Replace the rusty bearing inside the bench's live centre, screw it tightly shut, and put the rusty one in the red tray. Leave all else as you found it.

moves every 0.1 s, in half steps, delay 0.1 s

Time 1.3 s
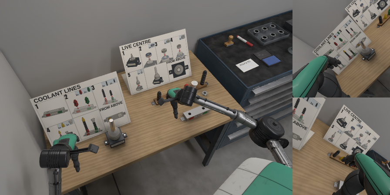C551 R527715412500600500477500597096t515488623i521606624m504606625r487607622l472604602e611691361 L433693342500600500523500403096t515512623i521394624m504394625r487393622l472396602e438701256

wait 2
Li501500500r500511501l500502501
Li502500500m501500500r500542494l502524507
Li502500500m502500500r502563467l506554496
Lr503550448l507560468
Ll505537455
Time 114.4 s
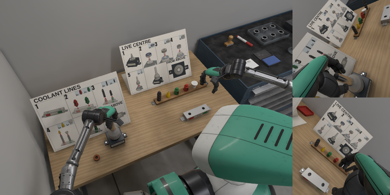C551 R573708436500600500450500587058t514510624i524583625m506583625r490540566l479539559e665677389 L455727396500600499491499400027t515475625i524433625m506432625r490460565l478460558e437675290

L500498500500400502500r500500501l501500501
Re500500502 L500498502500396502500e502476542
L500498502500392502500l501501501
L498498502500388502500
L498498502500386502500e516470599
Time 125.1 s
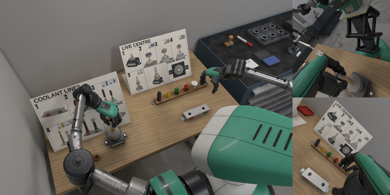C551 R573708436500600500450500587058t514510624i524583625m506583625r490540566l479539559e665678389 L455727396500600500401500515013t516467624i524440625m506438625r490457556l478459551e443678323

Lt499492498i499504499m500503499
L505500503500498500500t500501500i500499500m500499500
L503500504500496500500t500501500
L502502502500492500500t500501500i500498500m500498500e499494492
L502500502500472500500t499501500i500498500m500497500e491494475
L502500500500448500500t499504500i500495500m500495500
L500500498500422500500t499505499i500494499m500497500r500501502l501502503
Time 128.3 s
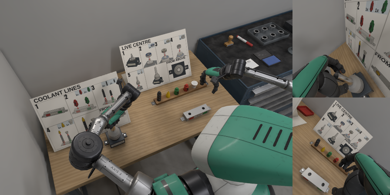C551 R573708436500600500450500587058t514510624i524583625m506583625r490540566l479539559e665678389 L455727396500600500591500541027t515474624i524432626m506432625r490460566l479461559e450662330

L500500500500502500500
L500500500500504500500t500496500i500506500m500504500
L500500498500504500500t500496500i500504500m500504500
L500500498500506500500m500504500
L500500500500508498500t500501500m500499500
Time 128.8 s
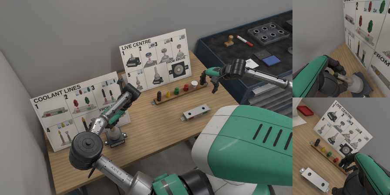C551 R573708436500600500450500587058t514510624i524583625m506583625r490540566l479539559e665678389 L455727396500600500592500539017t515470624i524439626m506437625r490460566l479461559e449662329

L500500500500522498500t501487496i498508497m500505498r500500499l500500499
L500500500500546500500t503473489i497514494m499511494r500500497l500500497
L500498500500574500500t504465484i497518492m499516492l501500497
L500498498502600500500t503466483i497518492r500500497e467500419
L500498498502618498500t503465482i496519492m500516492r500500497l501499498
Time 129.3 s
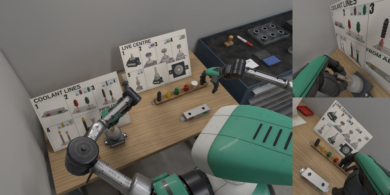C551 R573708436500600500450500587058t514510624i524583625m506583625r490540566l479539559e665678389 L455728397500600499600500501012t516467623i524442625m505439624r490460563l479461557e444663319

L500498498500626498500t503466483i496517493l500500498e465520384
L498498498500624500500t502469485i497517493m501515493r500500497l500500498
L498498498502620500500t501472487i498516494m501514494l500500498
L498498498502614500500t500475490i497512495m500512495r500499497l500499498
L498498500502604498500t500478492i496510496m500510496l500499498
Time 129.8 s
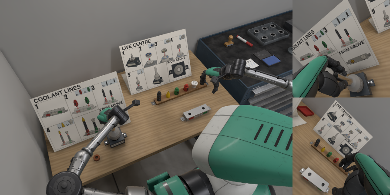C551 R573708436500600500450500587058t514510624i524583625m506583625r490540566l479539559e665677389 L455728396500600499550499413011t517466623i525442625m506438624r490460559l479460553e438670294

L498498500500596498500t499481493i496509496m500509496l500499498e500514465
L496500501500592498500t499483494i497508497m501508497r499499499
L496500503500592498500t499484494r499499499l500499499
L496500503502594498500t499481493i498510497e494518525
Re500500500 L496500503500602498500t499479492i498511496m500510496r500499499e496532547
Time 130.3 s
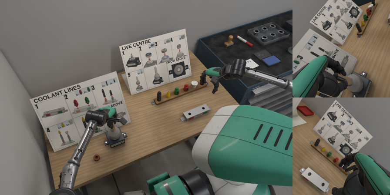C551 R573708436500600500450500587058t514510624i524583625m506583625r490540566l479539559e665678389 L455728396499600499469499405013t516468624i524441625m506439625r490458557l478458551e437674292

L496500503500612498500t500476491i498512496
L498502502499620496500t499477491r500499499
L499502504499624496500t499478491
L501502504497616496500t499479492i497511496
L501500504498604498500
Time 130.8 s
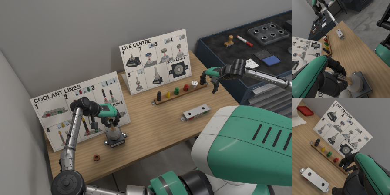C551 R573708436500600500450500587058t514510624i524583625m506583625r490540566l479539559e665678389 L455728396500600500403500474012t516467624i524442625m506439625r490457556l478458551e440678314

L503500504498572498500t499480493i498510496m499509496e526500575
L503500504498534500500t499481493
Lt498481493
L502500502500502500500i497509497
L503500504t498480492
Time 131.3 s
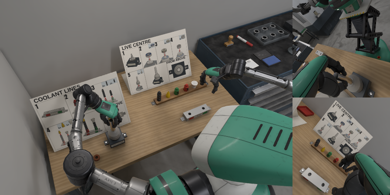C551 R573708436500600500450500587058t514510624i524583625m506583625r490540566l479539559e665677389 L455728396500600500401500515012t516467624i525442625m505439624r490457556l478458551e443678323

hold
L500500502500500500500t498479492i498511496m500509496
hold
hold
hold
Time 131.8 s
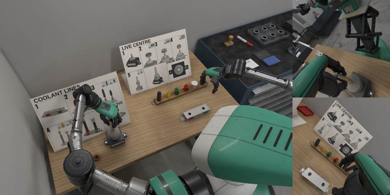C551 R573708436500600500450500587058t514510624i524583625m506583625r490540566l479539559e665677389 L455728396500600501401500516012t516467624i525442625m505438625r490457556l478458551e443678323

L503500504498498500500t499485495i498508497m500508497
L505500503498496500500t499495498i499503499m500503499
L503500504498494500500t500501500i500499500m500499500
L503500504500488498500t500501500i500498500m500498500
L503500504500468498500t500501500i500498500m500498500
L502500502500444500500t499501500i500498500m500497500
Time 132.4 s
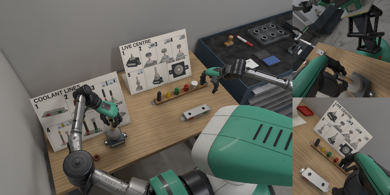C551 R573708436500600500450500587058t514510624i524583625m506583625r490540566l479539559e665677389 L455728396500600500400500505017t516470624i525439625m505437625r490457556l478458551e442679321

L500500500500416502500t499504500i500494500m500495500r500501501l500501501e477494419
L500498498500398502500t499504500i499493500m500497501r500503503
L502496498502388500500i499495500m501498501r500502506l501502505
L502498498502388500500t500501500l501501503
L500498500502392500500r500500503l501501506
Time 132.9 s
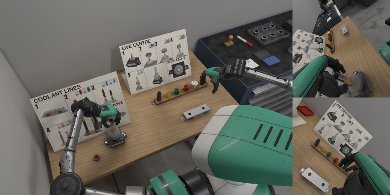C551 R573708436500600500450500587058t514510624i524583625m506583625r490540566l479539559e665677389 L455728396500600499430499428027t515474624i524432625m506432626r490460561l479460555e437678299

L500498500502398500500r500500502
L502498500502402502500r500500502l500501504
L502498500502402502500r500500502e500490476
L502498502502400502500r500500502
L500498502502398502500r500500502
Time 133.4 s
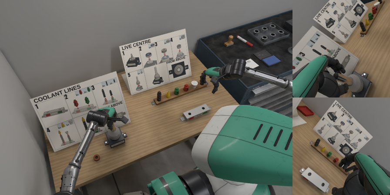C551 R573708436500600500450500587058t514510624i524583625m506583625r490540566l479539559e665677389 L455728396501600499510499400027t515474624i524432625m506432626r490460564l478461560e437677290

L500500502500396502500
L500500502500392500500e500476569
L500500502498388500500
L498498500498386502500e515472603
L498500500498386502500
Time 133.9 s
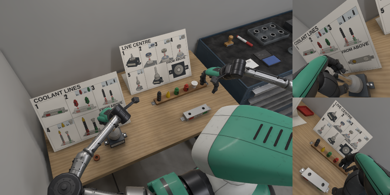C551 R573708436500600500450500587058t514510624i524583625m506583625r490540566l479539559e665677389 L455728396502600501586499449027t515474624i524432625m506432626r490460566l478461560e439672306

L500500500496386503500e529482606
L500502500496390501500e537486603
Re500502502 L500500500496400501500e542468586
L500500498496418503500e540460564
L500496498496452503500
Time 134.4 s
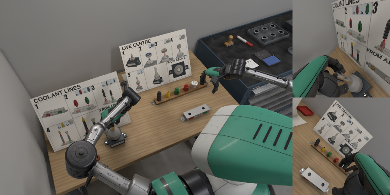C551 R573708436500600500450500587058t514510624i524583625m506583625r490540566l479539559e665677389 L455728397501600501594499534027t515474624i524432625m506432626r490460566l478461560e447666328

L500498498498482500500
L500498498
hold
hold
hold
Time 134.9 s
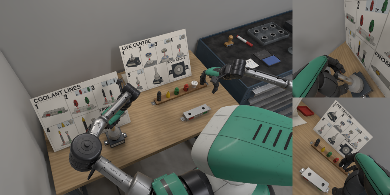C551 R573708436500600500450500587058t514510624i524583625m506583625r490540566l479539559e665677389 L455728396500600500591500542027t515474624i524432625m506432626r490460566l478461560e449665330

L502500500500502500500t500497500i500504500m500504500
L500500500500504500500t500496500i500505500m500505500
L500500500500504500500i500505500m500506500
L500500500500504500500t500497501i500505500m500505500
L500500500500508500500t500497500m500501499
L500498500500514500500t500496500m500500499e499492494
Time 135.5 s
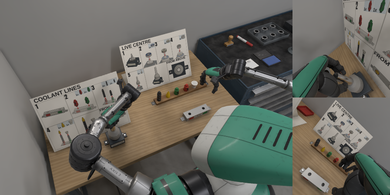C551 R573708436500600500450500587058t514510624i524583625m506583625r490540566l479539559e665677389 L455728396500600500592500539017t515470625i524439626m506438626r490460566l478461560e448665329

L502498500500536500500t500493498i499504499m500506498
L500498500500562500500t502481493i498510496m499512495r500499498l501499498
L500500498500592500500t502477491i498512495m499515494r500500497e471496430
L500500498500612500500t501480492i498511496m500512495r500500497l501500497
L500498498500622498500i498509497r500500497l501500497
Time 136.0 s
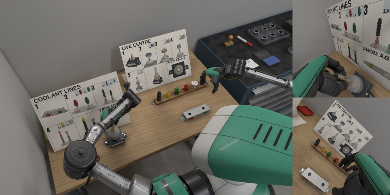C551 R573708436500600500450500587058t514510624i524583625m506583625r490540566l479539559e665677389 L455728396500600499599500489012t517468624i524441625m506440625r490460563l479460558e443664316

L500498498500624498500t500477491i498510496m500512495r500500497
L500498500502622500500t500475490i497512495m499514494r500500497l500500498e481534394
L500498500502616500500t500474490r500500497l500500498
L500498498502608498500t500475490i498511496m499513494l500500498
L498500498500600498500r500499498l500499498
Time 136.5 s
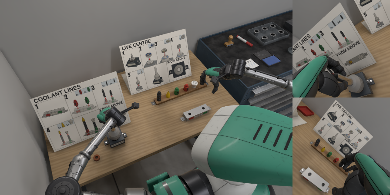C551 R573708436500600500450500587058t514510624i524583625m506583625r490540566l479539559e665677389 L455728396500600499540499408012t517468624i523441625m506440625r490460559l479460554e438672292

L498500500500594498500t499477492i498510497m500512495r500499498l500499498
L498500500500592498500t498479492i498509497m500511495
L498500500500592498500t498480493r499499499l500499499
Re500498500 L498500500500596498500t497483494i498507497m500509496l500499499e497516537
L498502500499606496500t497484495i498507498r500499499
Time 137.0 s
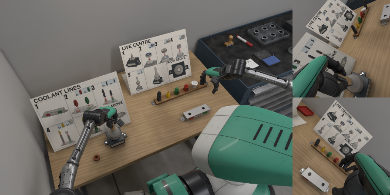C551 R573708436500600500450500587058t514510624i524583625m506583625r490540566l479539559e665677389 L455728396499600500460499408013t517468624i524441625m506440625r490459557l478459552e437675293

L498502500497616496500t497485495i499506498m500508497r500498499
L498502502497624496500t497483494i499508497m500509496
L498502502497622496500
L500502502497610496500
L500500502498586498500t497480493i498509497m499511496e528500586
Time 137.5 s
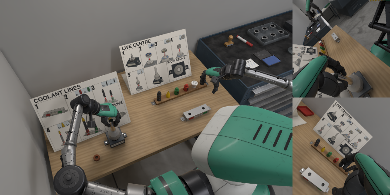C551 R573708436500600500450500587058t514510624i524583625m506583625r490540566l479539559e665677389 L455728396500600501401500485013t516468624i524441625m507439625r490457556l478458551e441678317

L500500502498548498500t497479492m499511495
L502500502498518498500m499512495
hold
L502500502498500500500
Lt498482494i498507497m500510496
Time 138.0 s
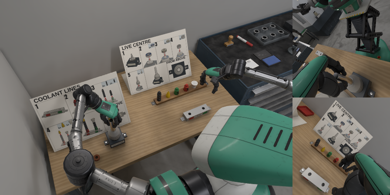C551 R573708436500600500450500587058t514510624i524583625m506583625r490540566l479539559e665677389 L455728396500600500401500515012t516468624i524441625m506439625r490457556l478458551e443678323

Lt499493498i499503499m500504499
L503500504498502500500t500501500i500499500m500499500
Lt500501500
Lt499501500i500498500m500498500
L500500502498484498500t499502500i500498500m500498500
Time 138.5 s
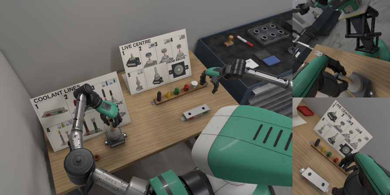C551 R573708436500600500450500587058t514510624i524583625m506583625r490540566l479539559e665677389 L455728396500600500401500516017t517470624i525439625m506438625r490457556l478458551e443678324

L500500500498460498500t499504500i500495500m500495500
L500500498495436497500t499510500i500488500m500490500r500501502l500501501
L500500498495420497500t499514500i499484500m500486500r500502506l501502505e479494431
L500500500493406497500t499517500i499483500m500483500r500502504l500501504
L500498500493396497500t500517500i499484500m500483500r500502506l500501503
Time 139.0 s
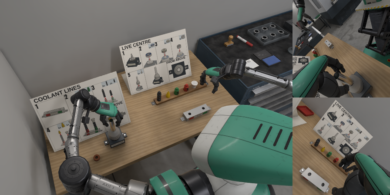C551 R573708436500600500450500587058t514510624i524583625m506583625r490540566l479539559e665676389 L455728396502600497402501478038t515480624i524427625m506427626r490458558l478460553e440678315

L500500498493392495500t500510500r500501505l501502503
L498500498495390493500t500505500l501501503
L498504498498390486500r500500502e496498421
L498510498502392479500r500500501l500500501
L497512496506400477500l500500501
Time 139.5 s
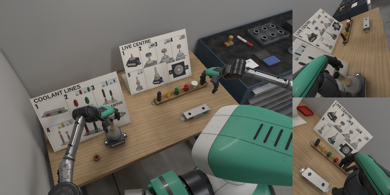C551 R573708436500600500450500587058t514510624i524583625m506583625r490540566l479539559e665676389 L455729396512599496459501409070t515496625i523411625m506411626r490460565l479461558e437677294

L497510496506406477500l500500501
L499510496506410477500
L501512496504410477500
L501514496504410479500
L501520496505408483500
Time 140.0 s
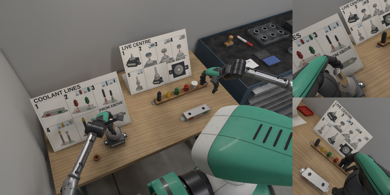C551 R573708436500600500450500587058t514510624i524583625m506583625r490540566l479539559e665677389 L455732396528594519547503412070t515496625i523411625m506411626r490460566l479461559e438680282

L501528496508406486500
L504540497508402490500
L506552499507398495500
L506554501506404499500e499506618
L506550501504414501500e508508621
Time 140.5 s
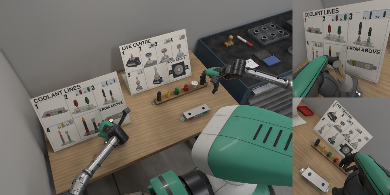C551 R573708436500600500450500587058t514510624i524583625m506583625r490540566l479539559e665677389 L455741396511590543597500476070t515496625i523411625m506411626r490460566l479461559e437682298

L504540499502428502500e512512601
L506534497502442500500e515514581
L504520499500464500500e511512551
L502510500498484500500e507506525
hold
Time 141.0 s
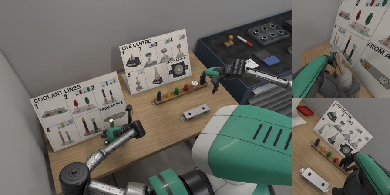C551 R573708436500600500450500587058t514510624i524583625m506583625r490540566l479539559e665677389 L455749396489589545597500524070t515496625i523411625m506411626r490460566l479461559e440685315

hold
L500500500500500500500
Lt500497500i500504500m500504500
Lt500491500i500510500m500509500
L500498500t500489500i500512500m500512500
Lt500489500i500505500m500507500
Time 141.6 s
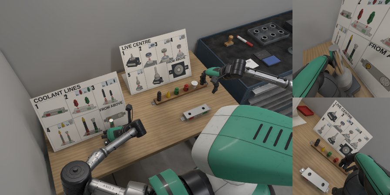C551 R573708436500600500450500587058t514510624i524583625m506583625r490540566l479539559e665676389 L455750396488589544597500525059t515490625i524417625m506416626r490460566l479461559e440685315

Lt500501500i500501500m500501499
Lt501493499i500504499m500504498r500500498l500499499
Lt501484498i499509499m500509498r500500497l501500497
Lt501481497i499511499m500511498r500500497l501499497
L502498500500504500500t501479496i499515498m500514497r500500497
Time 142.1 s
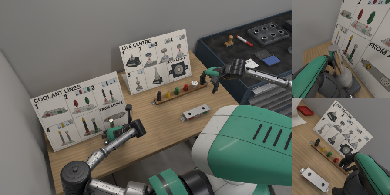C551 R573708436500600500450500587058t514510624i524583625m506583625r490540566l479539559e665676389 L455750396488589544597500525052t515485624i524419625m506418625r490460563l479461557e440685315

L500498500500514500500t501479496m500515497r500500497l501499498
L500498500500526500500r500500497l500500498
L498498498500538500500r500500497l500500498
L498498498502548500500r500499497l500500498
L498496498502552500500
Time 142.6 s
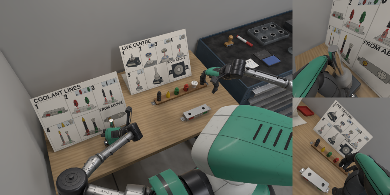C551 R573708436500600500450500587058t514510624i524583625m506583625r490540566l479539559e665676389 L455750396500589546600500501051t515485624i524420625m506419625r490460559l479460553e438684305

L498496500500554500500t501478496r500499498l500499498
L498498500500554500500
L498498500502554500500
L500498500502552500500m500513498r499499499l500499499
L500496502500548500500
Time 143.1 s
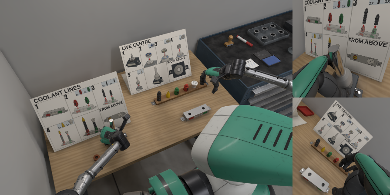C551 R573708436500600500450500587058t514510624i524583625m506583625r490540566l479539559e665676389 L454750396520589541590500457051t517486625i524421625m505420625r490459557l478459551e437684289

L500498502500538500500t498477496m501512498r500499499
L502498502502526500500
L502498500500520498500t495477496i499512499r500499500
L502498500500494500500
Lt492477495
